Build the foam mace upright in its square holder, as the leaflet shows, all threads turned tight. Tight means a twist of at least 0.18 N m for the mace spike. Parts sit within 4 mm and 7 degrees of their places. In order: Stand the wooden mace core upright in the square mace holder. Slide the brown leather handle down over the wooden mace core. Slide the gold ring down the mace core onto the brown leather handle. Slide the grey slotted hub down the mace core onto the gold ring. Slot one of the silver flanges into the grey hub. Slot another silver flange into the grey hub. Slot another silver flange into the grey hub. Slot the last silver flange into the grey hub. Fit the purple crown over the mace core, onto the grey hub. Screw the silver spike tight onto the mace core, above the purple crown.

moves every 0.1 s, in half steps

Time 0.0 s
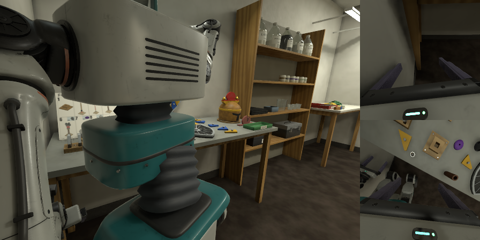C512 R465526440499600500563501578128e535438460 L399626370460571558578493562128e468551275

hold
B495500500
B483500500
B467500500
B454500500
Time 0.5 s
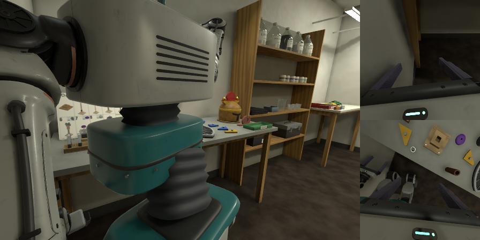C512 R472526434500600500563501578128e540438455 L407626364460571558578492562128e474551270

B448500500
B449500500
B457500499
B469500499
B485500500
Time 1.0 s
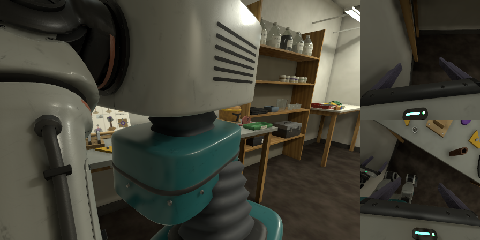C512 R491526419499600500563500578128e560438439 L425626349460571558578493562128e493551255

hold
hold
hold
hold
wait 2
R500498500 L500498500
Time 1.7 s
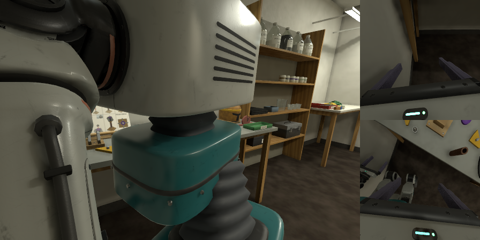C512 R490526420499600500563501578128e560438439 L425626350460571558578493562128e494551254

R500488500e500488500 L500488500e500488500
R500472500e500470500 L500472500e500470500
R500458500e500460500 L500458500e500458500
R500450500e502458498 L500450500e502456498
R500450500e504458498 L500450500e502458498
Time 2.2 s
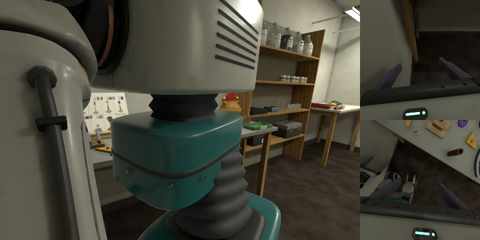C512 R490517420499600500563500578128e561430439 L425617350460571558578493562128e494543254

R500456500e502460498 L500456500e500460500
R500462500e500462500 L500464500e500462500
R500468500e498462502 L500468500e498462502
R500480500e494466504 L500478500e498468502
hold
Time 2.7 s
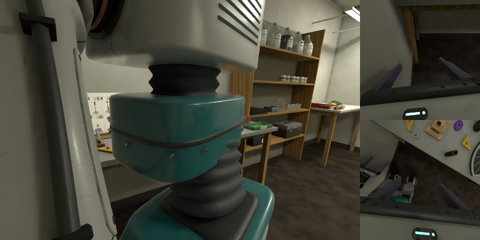C512 R490507420499600500563501578128e561419439 L425607350460571558578493562128e494532254

hold
hold
hold
L500500500
hold
L497498508
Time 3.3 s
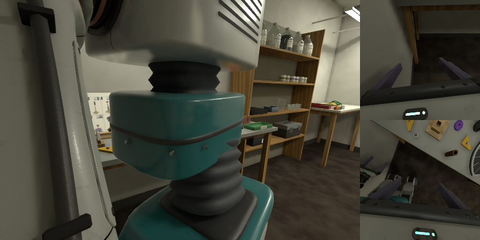C512 R490507420499600500563501578128e560419439 L425607350460571558578493562128e494532254

L489492521502500498500
L482486535502500496500
L475478550502500496500
L470468564502500496500
L467458575502502494500
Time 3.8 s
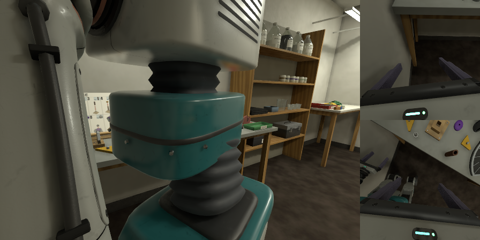C512 R490507420499600500563500578128e560419439 L419602361462571559577489562128e489538262

L464448583504504494500e446536558
L464436587504504494500e440534564
L468426588502506494500e437530575
L472416586500508496500e434524581
L474410580498508498500e432516583
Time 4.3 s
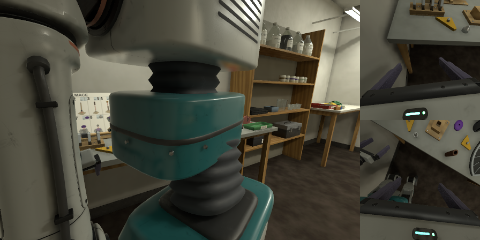C512 R490507420499600500563500578128e561419439 L411586383468572562579484559128e473547281

L477406568494508500500
L480404554492510503500
L481406541490508505500
L484412529488506505500
L487418519486506505500
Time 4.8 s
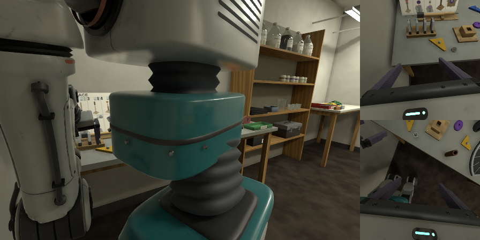C512 R490507420499600500563500578128e561419439 L405558399471576558584491553128e456546304

L491426511488504507500
L494436506490502507500
L496450502492502505500
L496466500
L498480500498500500500
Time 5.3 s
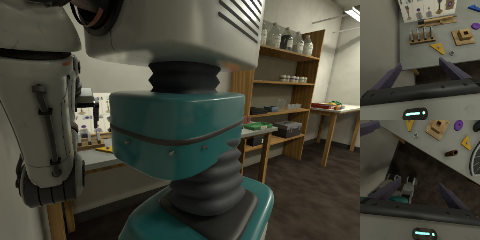C512 R490507420499600500563500578128e561419439 L403542400469579553586499551128e446541317

hold
hold
hold
hold
L500500500 B501500498
B501500492
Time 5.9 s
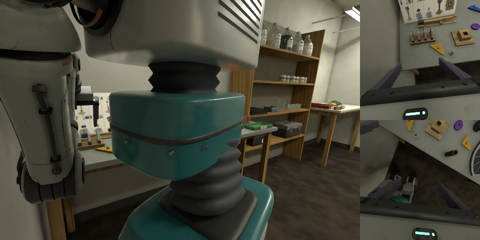C512 R491507420499600500563500578128e561419439 L403541401469580552586499551128e446541318

B500500483
B499500473
L502500502 B500500463
R502500500 L502500502 B500500455
B500500447
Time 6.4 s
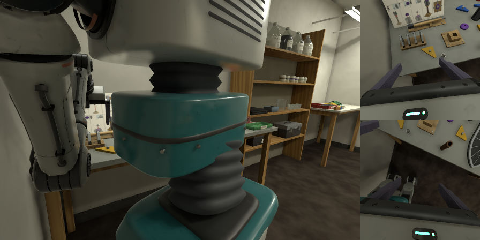C512 R501507422499600500571501570128e573419433 L412541413476580555591499541128e445541326

B500500440
L502498500 B500500434
B500500430
L500500502500502502500 B500500426
R502500500 B500500423
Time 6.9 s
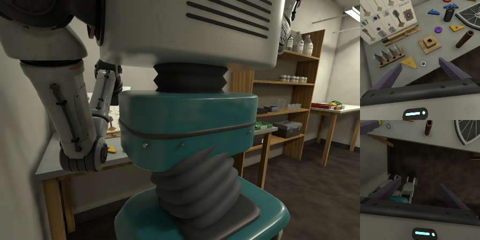C512 R525507421499600500587501549128e598420413 L437541436490580560599500516128e446540343

L500500500500500500500 B500500421
B500500421
B500500423
B500500425
B500500428
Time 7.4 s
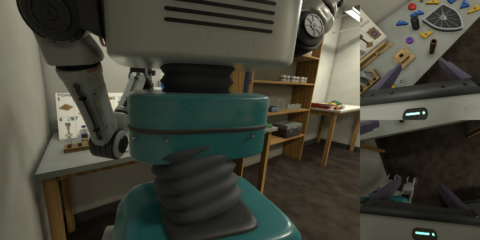C512 R553508413499600500598501521128e619420384 L472541454508580560599500486128e453540362

B500500432
B500500438
B500500444
R498500500 B500500451
B500500460
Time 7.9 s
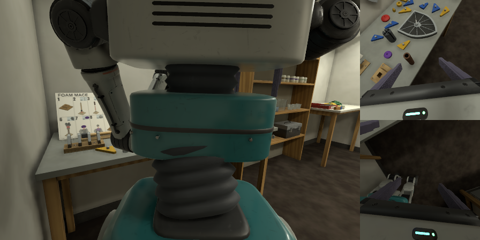C512 R571508401499600501600501498128e629420357 L502541459522580556593500463128e462540375

L498500498 B500500469
B500500478
L498500500 B500500488
R498500502 B501500495
L498500500 B502500493
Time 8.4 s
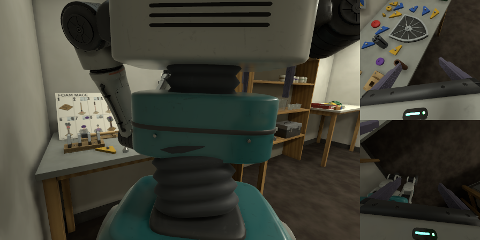C512 R576507397499600501600501491128e630419349 L512541460526580555590500456128e466541378

B505500484
B509500473
R502500500 L502500502 B512500463
L502502502 B514499455
L502500500 B517499447
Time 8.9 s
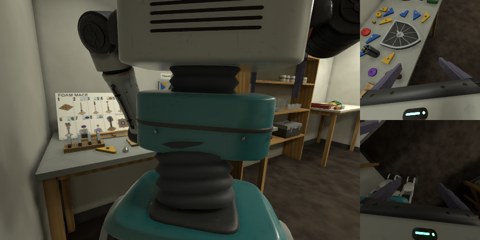C512 R584507395500600501598500479128e632419341 L527541464532580551584500446128e472541388

R502500498 B519499440
L502500500 B521499434
B522498429
B523498425
B524498423
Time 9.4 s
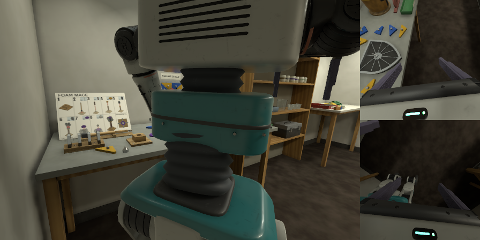C512 R601507385500600501589501455128e634420320 L564541467544580541568500426128e492540408

B525499422
B525499422
B525498422
B524498425
B522498429
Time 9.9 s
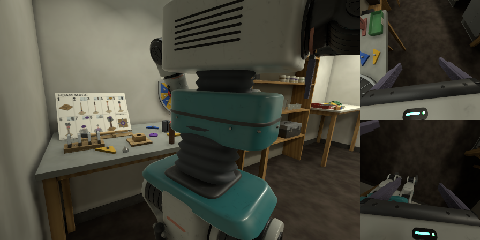C512 R617507369500600501572501430128e629420298 L606541458555580526543500410128e519540424

L500500500 B521499434
B519499439
B517499446
B514499454
L498498500 B512500463
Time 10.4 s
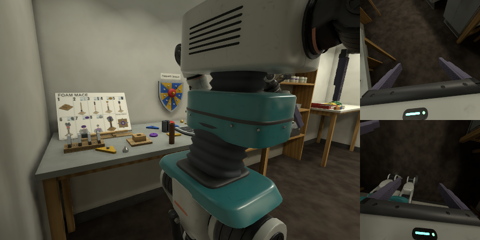C512 R625507355500600501554501416128e621420282 L635541444559580513522500402128e542540429

B509500472
R500500502 L498500502 B506500482
B503500491
L498500502 B501500500
B501500507
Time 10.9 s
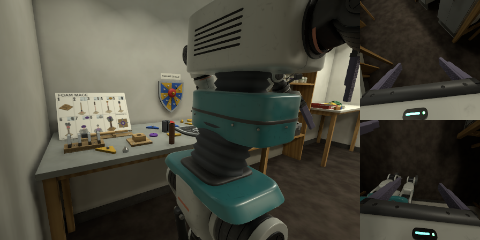C512 R627507351500600501549501413128e619419279 L642541440560580510516500401128e549541431

B503500513
B506500518
B508500524
R500500502 B509500529
R500500502 B510500535
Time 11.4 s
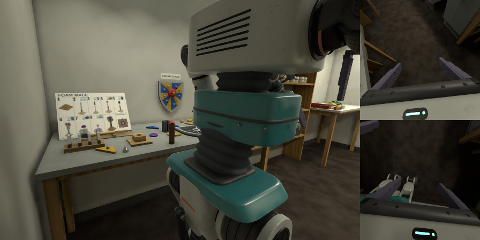C512 R631507360500600501556500417128e628419288 L638541450559580514523500403128e546541433

B511501540
L500500502 B513501545
R500500502 L498500502500498500500 B515501550
B516500554
B517501559
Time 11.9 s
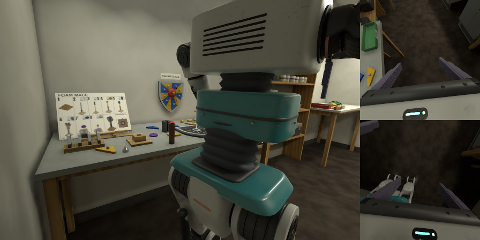C512 R636507382500600501570500428128e647419310 L627541471555580525541500409128e540541438

B518501563
B519501566
B520501570
B521502573
B522502576
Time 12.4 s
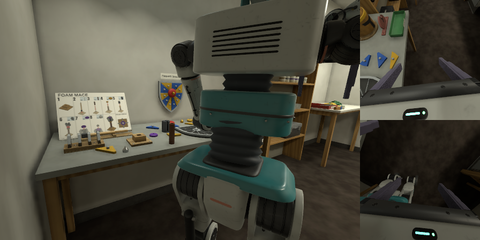C512 R637507414500600501586501449128e666419348 L605541498547579539564500423128e529541443

L498502502 B523502578
B523501580
B523501581
R498500500 B524502582
B524502583
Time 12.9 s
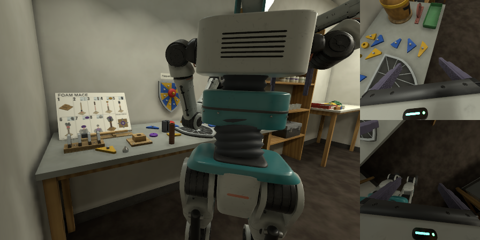C512 R627507451500600501598500478128e675419397 L571541521533579551584500446128e515541446

B524502584
B524502584
B524502583
B524502582
B524502581
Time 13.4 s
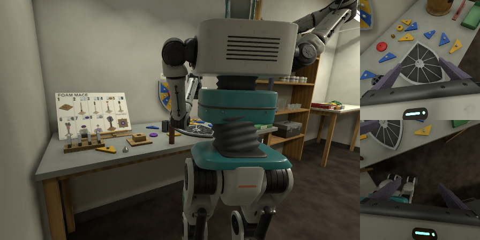C512 R605508484500600500599500510128e667419448 L529541533515580559597500476128e501541443

B523502579
B522501577
B521501575
B521501572
B520502569
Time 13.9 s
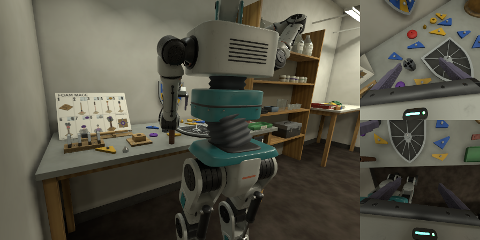C512 R576508507499600500592500539128e647419491 L490541531497579561600500505128e489541438

B519501565
B518501561
R502500500 L502498500 B516501557
B515501553
B514501548
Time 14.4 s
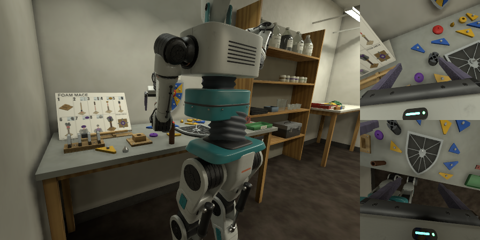C512 R552508518499600500582500558128e623419519 L463541523484580558596500526128e481541431

B513500543
B511500538
B509500533
B508500528
B506500522
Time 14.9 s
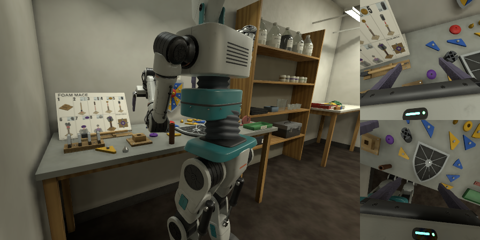C512 R533507522499600500571500570128e605419533 L444541513475579555591500542128e477541426

R502500500 L502500502 B505500516
L502500502 B503500510
hold
hold
hold
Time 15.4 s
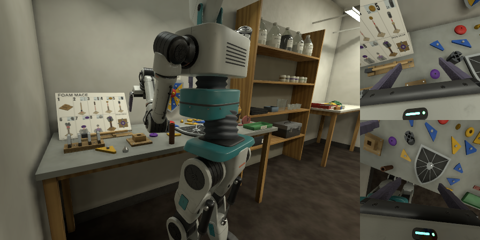C512 R529507523499600500569500572128e601419536 L440541511473580554590500545128e477541425

hold
R500500502
hold
hold
L494504498494504502460
L488508497490510505460
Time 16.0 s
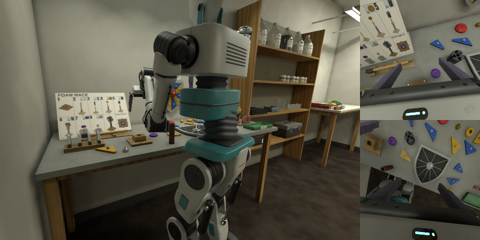C512 R530507523499600500569501572128e601419536 L440541511473580553590501544128e476540425

L482512495486514507460
L475518494480518507500
L473518494478520508460
L472518494479520510460
L471520492477522512460
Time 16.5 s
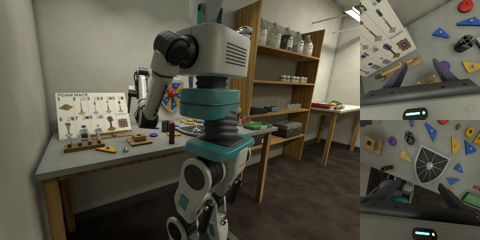C512 R530507523499600500569501572128e601419536 L433546509475587543595515526088e466537426

L471520492475522512460
L467520492475522510466
L467520492477522510500
L469520492477524512500
L469518492477524510500
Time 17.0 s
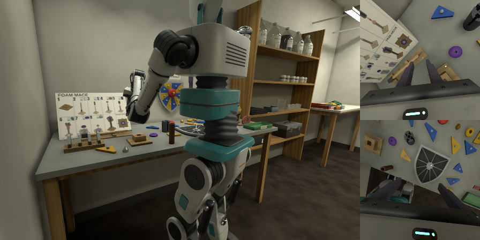C512 R530507523499600500569500572128e601419536 L424552507473593525596529496042e456531428

L467518492475522510500
L467518492475522512500
L469518492477522512500
L467518492477522510500
L467518492477524510500
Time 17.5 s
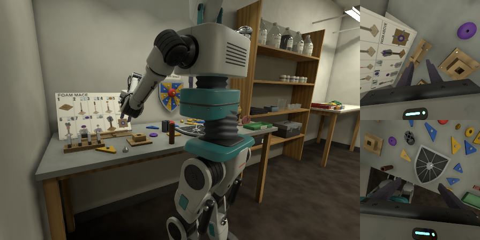C512 R530507523499600500569500572128e601419536 L415557505468594509589534469042e449524431

L467518492477524510500
L467518492477522512500
L465516492477522512500
L465516492475522512500
L468516494477522510500
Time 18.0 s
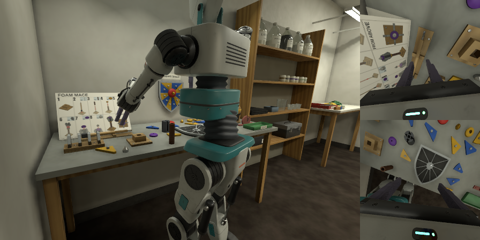C512 R530507523499600500569500572128e601419536 L405562503458591495576531443042e445519433

L468516494477524510500
L468516494477524512500
L468514496479522512500
L472514496479520510500
L474512496480518507500
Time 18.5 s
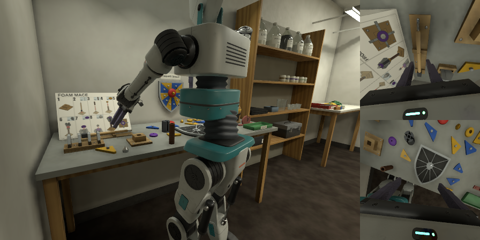C512 R530507523499600500569500572128e601419536 L397566501448584485559523422042e444515437

L476512496482516507500
L480508497486512507500
L488504499492508505500
L494502500496506502500
hold
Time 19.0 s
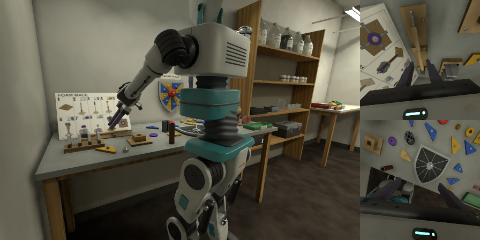C512 R530507523499600500569500572128e601419536 L393568501443580483550517415042e444513438

hold
hold
L492516497
L481532491
L475540490
L473538492
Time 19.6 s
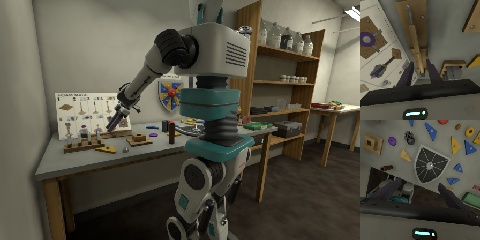C512 R530507523499600500569500572128e601419536 L389573499443580482551517415042e444514438

L480532495
L486522497502500500500
L492512499
hold
L500500500
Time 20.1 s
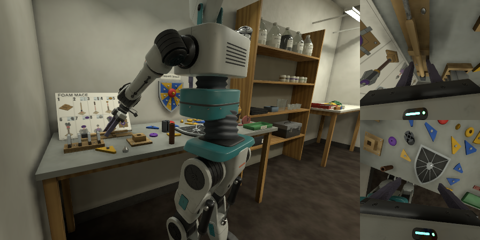C512 R530507523499600500569501572128e601419536 L386579498443581483551518416042e444514438

hold
L500500500500500500469
L500500500
hold
hold
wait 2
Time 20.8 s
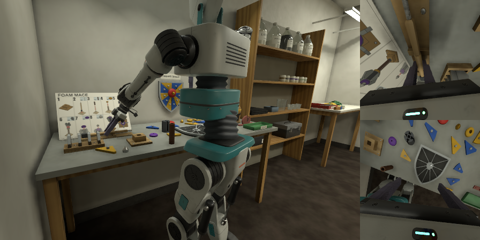C512 R530507523499600500569500572128e601419536 L386579498443581483551518416018e444514438

L500496500
L500482500502500496500
L502464502505500492500
L504446502509500483500
L508434501514500475500
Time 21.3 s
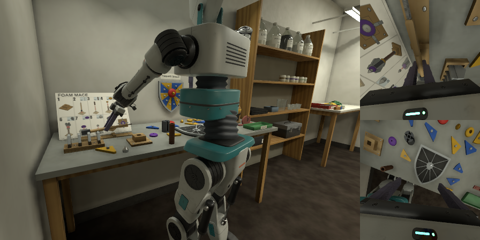C512 R530507523499600500569501572128e601419536 L387569498451587488552518416018e441513435

L516430501518500471500
L524434498518500469500
L536442493518498469500
L547450489518498469500
L559460482518500469500
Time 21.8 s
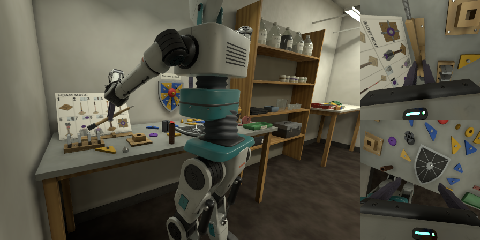C512 R530508523499600500569501572128e601419536 L395554497476597503557517420018e434511427

L567466477518500469500
L571472477518500469500e493518456
L569476477518500467500e486508449
L567480479518500467500e484504445
L563480481518500467500e484502443
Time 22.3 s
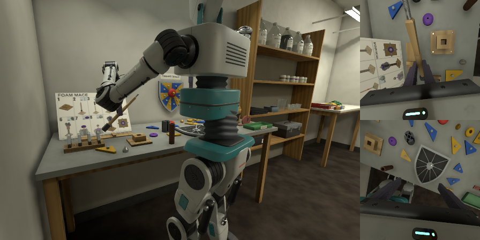C512 R530508523499600500569501572128e601419536 L415545491508597523562514422018e432515414

L561480482518500467500e486500443
L557480484518500467500e490498441
L555480486520500467500e492498438
L551482486520500467500e494498438
L549480486518500467500e504508450
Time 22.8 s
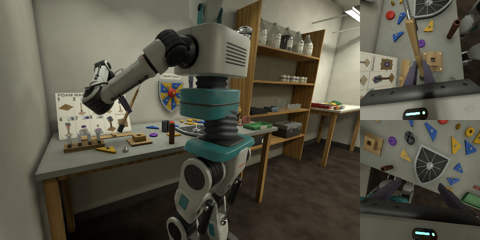C512 R530508523499600500569501572128e601419536 L430539486536584540565508424018e429515397

L547478487518500467500e515520459
L547478487520500467500
L545480487518500469500
L539486487516500473500
L533494490514500477500
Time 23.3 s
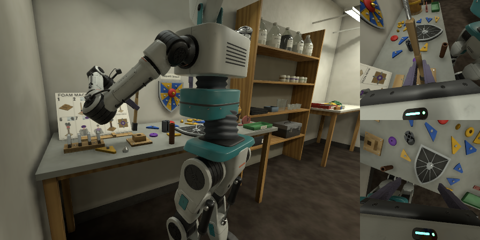C512 R530507523499600500569501572128e601419536 L442534483557563553567502425018e435521387

L522510494509500483500
L512522497505500492500
L506516500502500496500
hold
L500500500
hold
